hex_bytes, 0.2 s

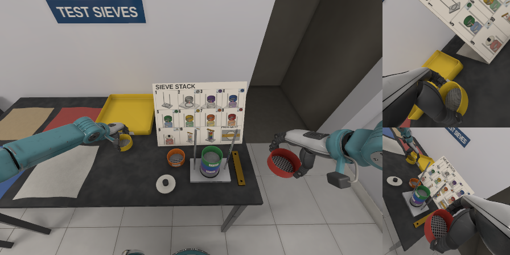R 261 397 234, 0 100 -1, -37 1 93, 73, tips 15 5 125, 21 92 126, 4 92 125. L -316 600 455, 0 100 0, -12 0 -99, 73, tips 15 -4 125, 21 -91 126, 4 -91 125. Base. Head 0 48. Camera 1448, 0 74 67, 100 0 0

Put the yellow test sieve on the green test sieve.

8008008008008008006638008008008008008008008008008448397068098187FF661800800800800800800800800800800800800800800
